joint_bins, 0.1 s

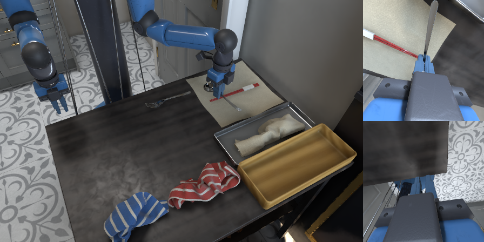R joints -33 0 106 0 -106 2, 376 -27 82, 0 0 -100, 51 -86 0, 14. L joints 59 1 102 0 -103 -13, 264 524 68, 0 -1 -100, 72 -69 0, 5. Torso joints 704. Base. Camera 1026 428 790, -65 -4 -76, -5 100 -1

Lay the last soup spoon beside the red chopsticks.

128 128 128 128 128 128 38 131 129 126 128 129 140 12 128 128 128 128
